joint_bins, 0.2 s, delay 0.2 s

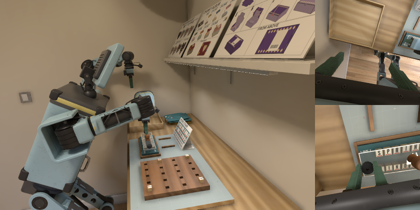R joints 131 -9 -97 84 102 -83 89, 413 135 83, 0 0 -100, 4 -100 0, 26. L joints 37 134 16 105 139 -97 21, 357 394 352, 0 0 -100, 0 -100 0, 110. Torso joints 369. Base. Camera 326 -1093 554, 14 96 -24, 98 -16 -8

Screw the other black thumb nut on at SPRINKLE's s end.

131 128 125 130 132 132 212 43 128 128 128 128 128 128 128 255 128 128 128 128
